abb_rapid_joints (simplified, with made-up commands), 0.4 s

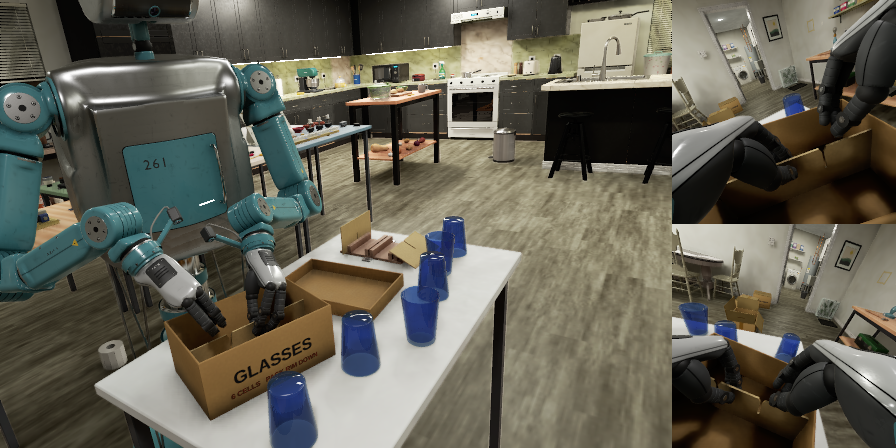R joints 21 24 -31 120 19 -73 53, 466 -88 118, 2 44 -90, 100 -4 0, 6, tips 15 36 125, 21 58 125, 4 57 125. L joints 22 12 -50 109 -8 -68 73, 460 -12 71, 13 -42 -90, -98 -16 -7, 0, tips 15 -40 124, 21 -52 126, 4 -53 126. Torso joints 285. Base. Camera 1121 -294 498, -77 55 -33, 60 79 -8
T_ROB_R: MoveAbsJ [20.7,23.9,-31.0,120.2,19.4,-72.7,52.6], v10, fine, tool0;
T_ROB_R: g_MoveTo 6.0;
T_ROB_R: Set_thumb [14.8,36.4,124.8];
T_ROB_R: Set_index [21.1,57.5,125.4];
T_ROB_R: Set_middle [4.2,57.3,124.9];
T_ROB_L: MoveAbsJ [22.4,12.3,-49.8,108.7,-7.9,-68.4,72.5], v10, fine, tool0;
T_ROB_L: g_MoveTo 0.0;
T_ROB_L: Set_thumb [15.5,-39.8,123.9];
T_ROB_L: Set_index [21.4,-52.3,125.6];
T_ROB_L: Set_middle [3.8,-53.5,125.6];
Set_torso [285.1];
Set_base [0.0,0.0,0.0];

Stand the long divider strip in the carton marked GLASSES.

T_ROB_R: g_MoveTo 6.3;
T_ROB_R: Set_thumb [14.7,36.4,124.9];
T_ROB_R: Set_index [21.1,57.4,124.9];
T_ROB_R: Set_middle [4.2,57.4,124.7];
T_ROB_L: MoveAbsJ [22.1,12.9,-50.2,109.5,-8.8,-67.5,72.2], v10, fine, tool0;
T_ROB_L: Set_thumb [17.7,-50.7,120.0];
T_ROB_L: Set_index [20.5,-44.9,122.7];
T_ROB_L: Set_middle [4.2,-48.3,123.0];
Set_base [0.0,0.2,0.0];
